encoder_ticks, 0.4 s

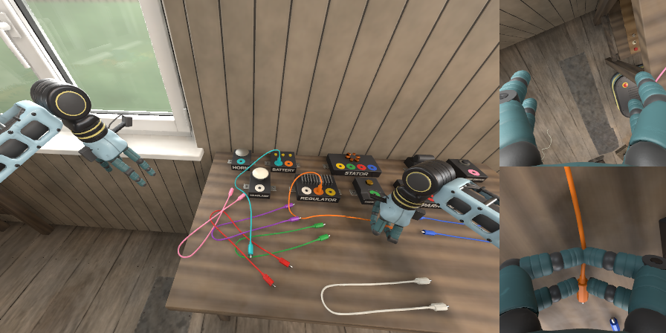R joints 47 68 -52 103 76 -89 52, 458 -348 13, 2 3 -100, 92 -38 1, 0, tips 19 -4 107, 19 6 107, -19 11 106, -19 -11 107. L joints 65 70 -47 100 84 -100 95, 490 377 162, 16 -6 -99, -35 -94 0, 112, tips 19 66 131, 19 -66 131, -19 -66 131, -19 66 131. Torso joints 641. Base. Camera 137 6 528, 73 6 -68, 8 -100 0
2581,2822,1459,3221,2909,1040,2644,0,19,-4,107,19,6,107,-19,11,106,-19,-11,107,2786,2849,1511,3183,3000,912,3127,112,19,66,131,19,-66,131,-19,-66,131,-19,66,131,641,0,0,2048

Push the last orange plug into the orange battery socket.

2644,2806,1534,3278,2916,1055,2812,0,19,9,94,19,-15,85,-19,-10,85,-19,10,85,2786,2848,1510,3182,2999,912,3127,112,19,66,131,19,-66,131,-19,-66,131,-19,66,131,642,0,0,2048
